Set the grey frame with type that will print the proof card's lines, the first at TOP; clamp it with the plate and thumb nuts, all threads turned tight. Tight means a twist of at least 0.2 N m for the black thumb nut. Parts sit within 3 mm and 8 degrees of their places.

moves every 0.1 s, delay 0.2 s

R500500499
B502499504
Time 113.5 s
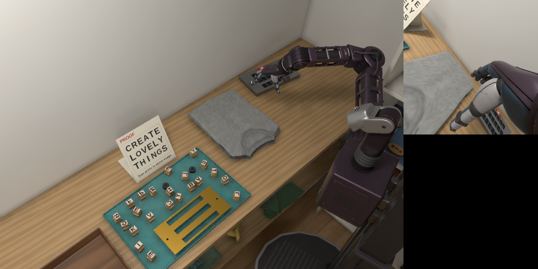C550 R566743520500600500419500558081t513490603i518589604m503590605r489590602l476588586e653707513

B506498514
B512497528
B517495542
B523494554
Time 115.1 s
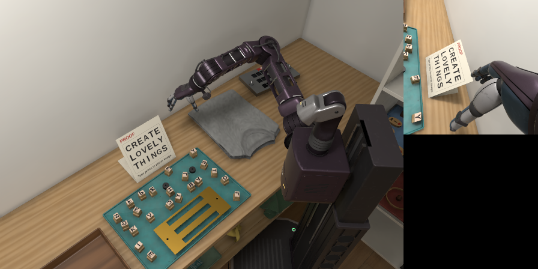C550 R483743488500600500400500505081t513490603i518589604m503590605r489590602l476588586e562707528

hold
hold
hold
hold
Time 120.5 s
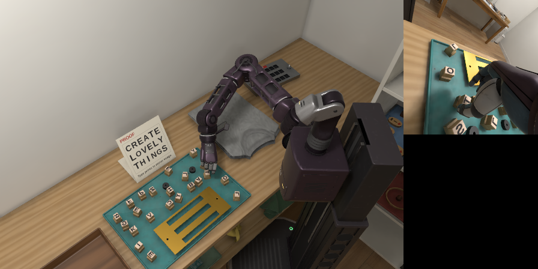C550 R510792456500600500511500401025t512513604i513565605m505536563r491534555l482533550e546727528

R496505498500497500500
hold
R501500499
hold
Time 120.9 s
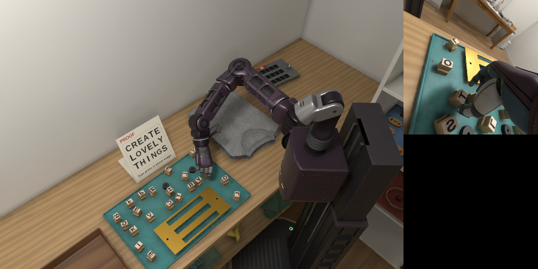C550 R507795455501600500519500402025t512513604i513565605m505536563r491534555l482533550e540729524

R501503499t500506500i499495500
R501509500500502500500
R502513500i500495500
R502512500t500504500i500495500
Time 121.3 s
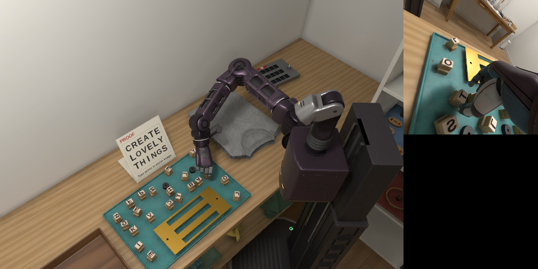C550 R507796455500600500519500402022t512516604i512563605m505536563r491534555l482533550e540729524

R501508499t500504500i500495500
Rt500504500i500495500
Rt500504500i500495500
Rt500504500i500495500
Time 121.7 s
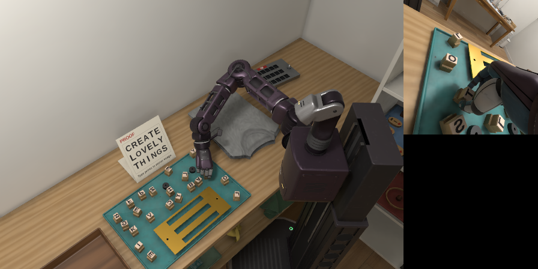C550 R507800455500600500517500401014t512521604i512558605m505536563r491534555l482533550e540731524

Rt500502499i500497499
Rt501507498i501493498m500500498r500500498l500500498
R500497499m500500497l501500498
R500493499t500508498i501492498r500500497e500494499
R500487499m500500497l501500498
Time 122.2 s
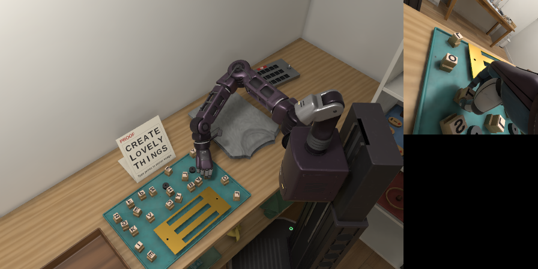C550 R507800455500600500517500401011t513522604i513555605m505536562r491534555l482533549e540731524

R501480499m500500497r500500498
R501475499r500500498l500500498
R501474499m500500497r500500498l500500498
R501480499
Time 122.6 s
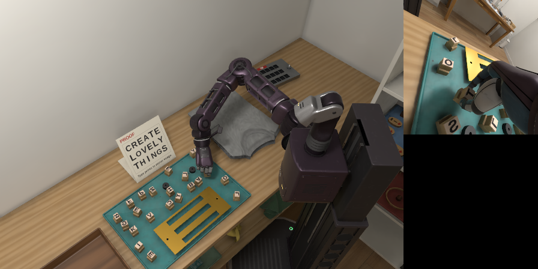C550 R507795455500600500517500401010t512523604i512555605m505537558r492534552l483533547e540729524

Rt501507498m500500498r500501498l500501498
hold
Rt501507499m500501499
R500500499
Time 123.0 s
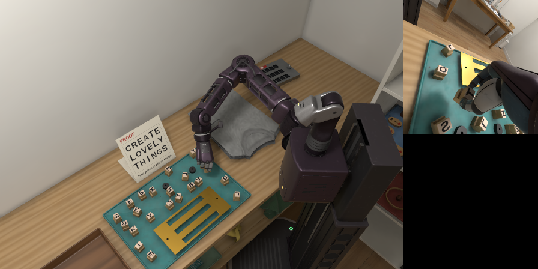C550 R507788455500600500517500401010t512523604i512555605m505537555r492534550l482533545e542726525

R500499500500501500500m500501499r500501499l500501499
R499496502500503500500
R497492505500506500500
R493493512500512501500
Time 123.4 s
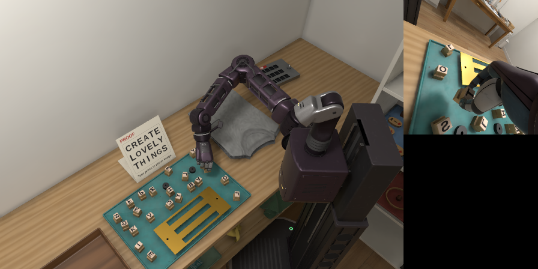C550 R507788455500600500516500401011t512523604i513555605m505538554r492535549l482534544e542726525

R490496520500518500500e517498510
R486499530500525500500
R484499536500530500500
R485500541500534500500
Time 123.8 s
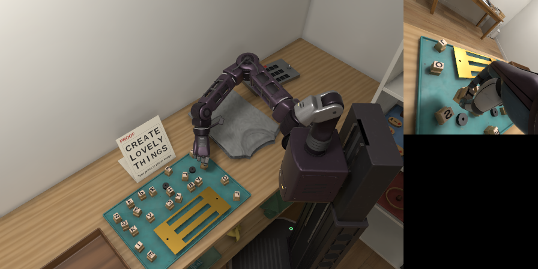C550 R504786461500600500498500400011t512523605i513555605m505538554r492535548l482535543e547726528

R487499544501534500500
R490499545501534500500
R491500546501534500500
R494500547500534501500
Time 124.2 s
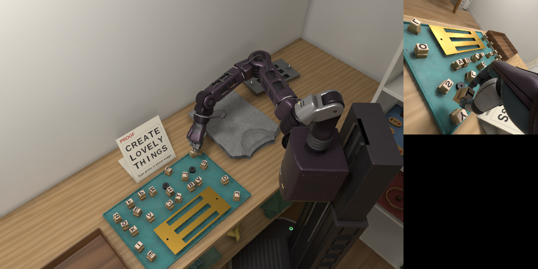C550 R499786478501600500456500410011t512523605i513555605m505538554r492535548l482535543e559727534

R496500548501534501500
R499499550501534500500
R502499550501534500500
R505499551500534500500
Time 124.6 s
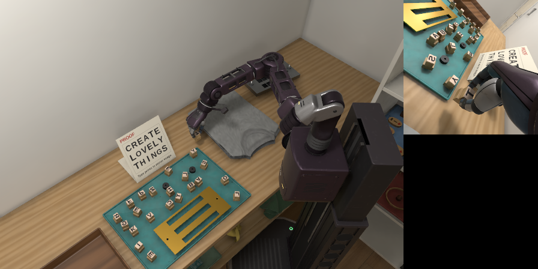C550 R496786496500600500421500439011t512523605i513555605m505538554r492535548l482535543e572732537

R508500551501533500500
R511500551501533500500
R515500550501534500500e528514498
R519499548500534500500e528515497
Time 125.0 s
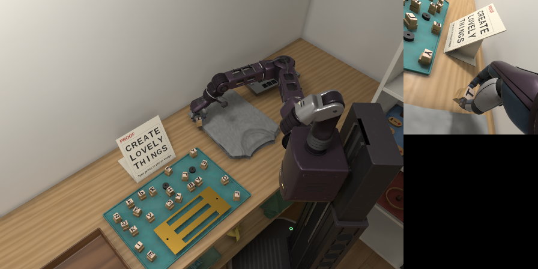C550 R499786517500600500402500480011t512523605i513555605m505538554r492535548l482535543e584736538

R523499546500534500500e527515496
R528500545501534499500e527513495
R533500543501534499500
R536500540501533499500
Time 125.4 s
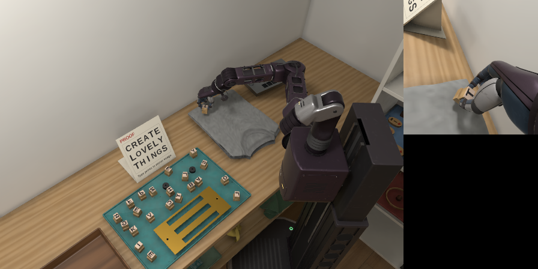C550 R505786533499600499402500519011t512523605i513555605m505538554r492535548l482535543e595742537

R539500539501533499500
R541500539501533499500e526503492
R543500539500533499500e525493493
R544500539500533499500e521482495
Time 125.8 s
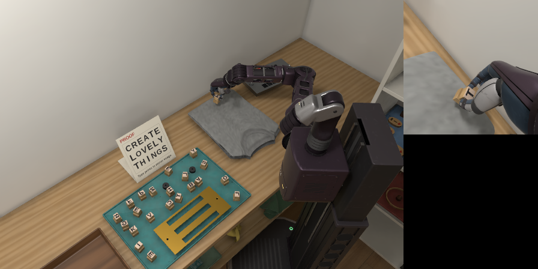C550 R521786552500600500424500565011t513523605i513555605m505538554r492535548l482535543e606746534

R545500539501532499500e518475496
R546499540501532499500e515475496
R546499540501532499500e512473497
R546499540500532499500
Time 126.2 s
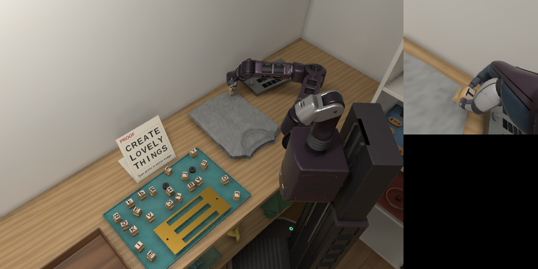C550 R539786567499600500458500591011t513523605i513555605m505538554r492535548l482535543e615741532

R546500540500532499500e502471498
R547500540500532499500e497471500
R547499539501532499500e493472501
R548499538501532500500e492484502
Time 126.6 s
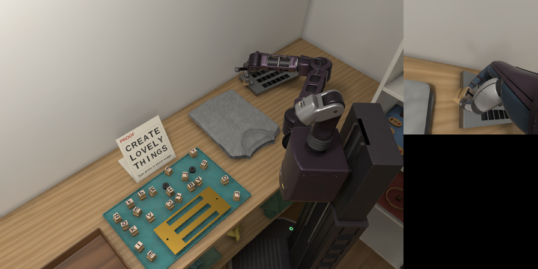C550 R557786583500600499500501600011t513523605i513555605m505538554r492535548l482535543e619732530

R550499536501532500500e490488503
R554499531500532499500e490491503
R557500525500532499500e490491503
R560501519500531499500e492493502
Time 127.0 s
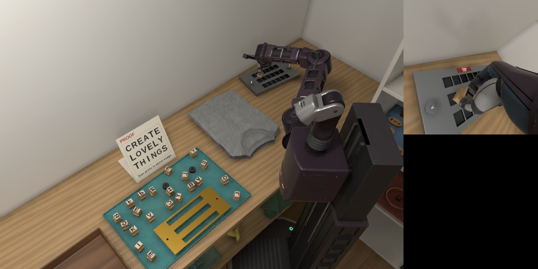C550 R576786597499600500542501591011t513523605i513555605m505538554r492535548l482535543e616724531

R561503515501530499500e495500502
R554504510501526499500
R544505506500521499500
R530504502500514499500
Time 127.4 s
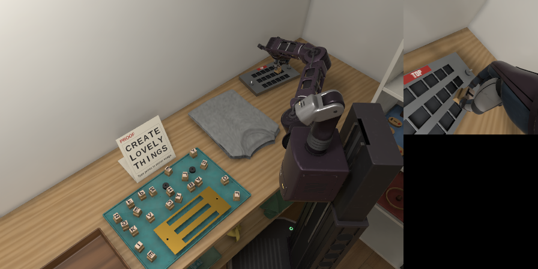C550 R600787605499600500575501567011t512523605i513555605m505538554r492535548l482535543e614721531

R518503500500509499500
R508501499
hold
hold
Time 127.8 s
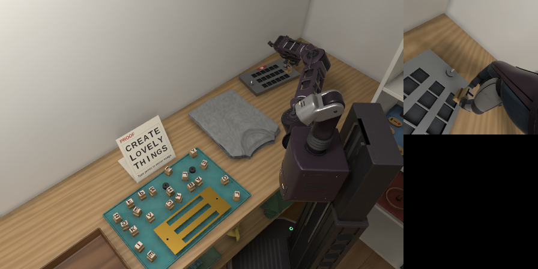C550 R611789606500600500585500552011t512523605i513555605m505538554r492535548l482535543e614723532

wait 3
R498499499
hold
hold
R499499498
hold
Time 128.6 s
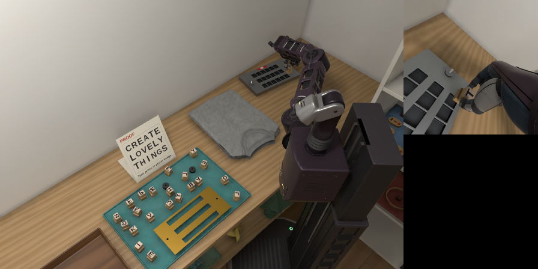C550 R611789606500600500586500552011t512523605i513555605m505538554r492535548l482535543e613723532

hold
R498500500
R497503500501501500500
R496507500
R498510500
R499512500
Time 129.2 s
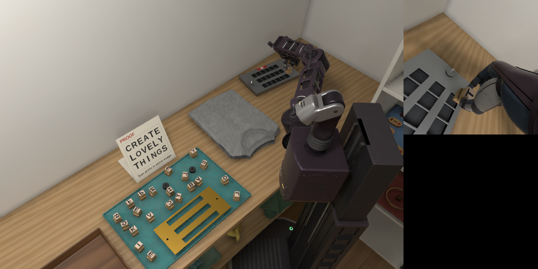C550 R611790606500600500586500551011t512523605i513555605m505538554r492535548l482535543e613724532

R499513499
R499512498
R499510498
R499507499
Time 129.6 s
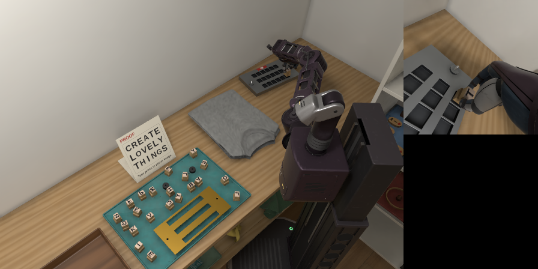C550 R610795607500600500586500551011t512523605i513555605m505538554r492535548l482535543e611726533

R499505499
R499504499
hold
R499501499
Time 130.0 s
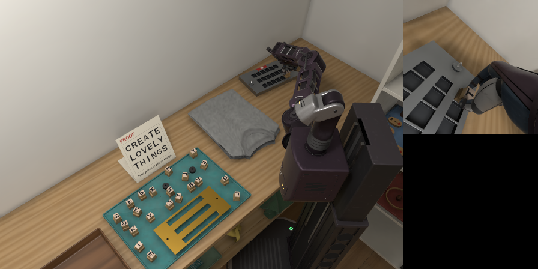C550 R610798607500600500586500551011t512523605i512555605m505538554r492535548l482535543e610727534

hold
hold
R499499498
hold
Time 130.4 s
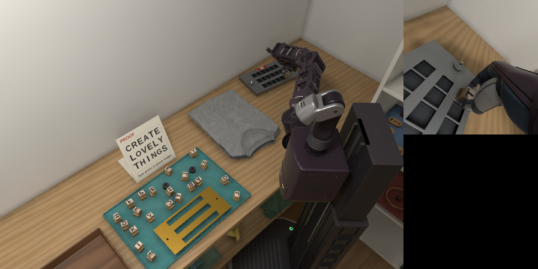C550 R610799607500600500586500551011t512523605i512555605m505538554r492535548l482535543e610728534

hold
R499498499t500504499i500496499
R499497499t500499500i500499500
R499494499t500498500i500502500
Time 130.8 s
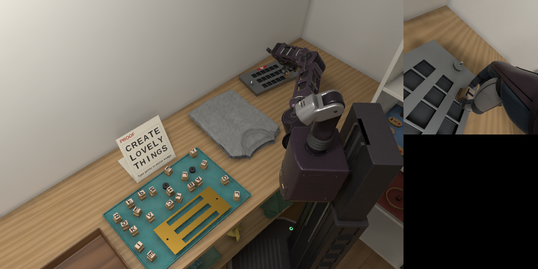C550 R610799607500600500586500551011t512523605i512555605m505538554r492535548l482535543e610728534

R499490498t500496500i500504500
R499484498t500491500i500510500m500500502r500500502l500500501
R499479498t500493500m500499504l500499503
R495479498500498500500m500500505r500499505
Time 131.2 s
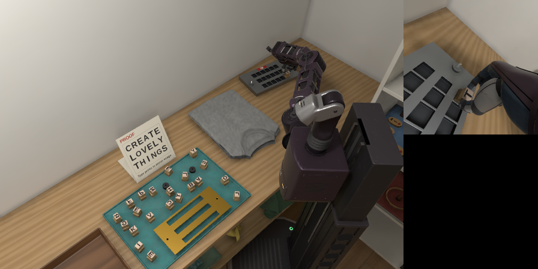C550 R610797607500600500586500551015t512520605i512557605m505538554r492535548l482535543e610727533

R488484497500495500500i500501500m500500505l501498503
R476491496501490500500m500500504r500499504l501499503
R465497494501485500500m500499503l501499502
R451500490501479501500
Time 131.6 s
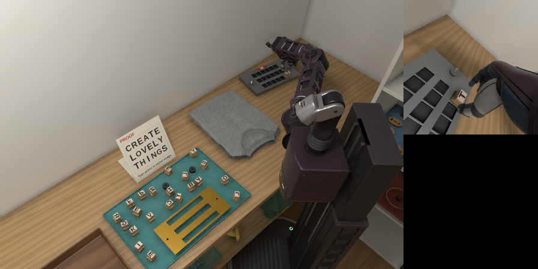C550 R608790606500600500584500554025t512514605i512566605m505537559r492534553l482533546e612724532

R441501485501474502500r500500501l500500501
R438501479501471502500l500500501
R439501474501470502500
R443501468501470503500l500500501
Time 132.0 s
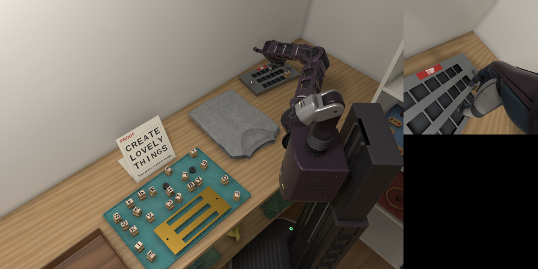C550 R588789603499600502564499577025t512513605i512565605m505536562r492534555l482533549e612721532

R447500463501470503500e507499497
R450499460500470503500
R451499459500469503500
R451500458500469503500
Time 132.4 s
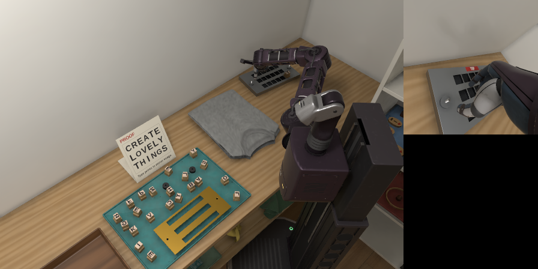C550 R567789591495600502529499596025t512513605i512565605m505536562r492534555l482532550e614719531

R452500457500469503500
R452500457499469503500
R452500458499469502500
R453500458499469502500
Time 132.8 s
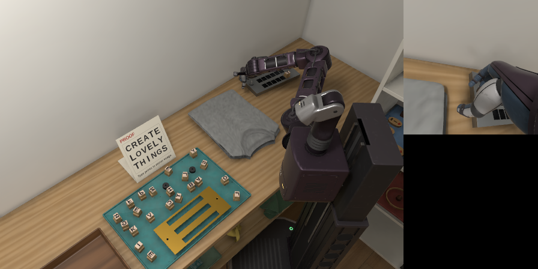C550 R548789575491600500488499599025t512513605i512565605m505536562r492534555l482532550e614719531

R453500458498469502500
R454500458498468502500
R456500459498468502500
R457500458498468502500
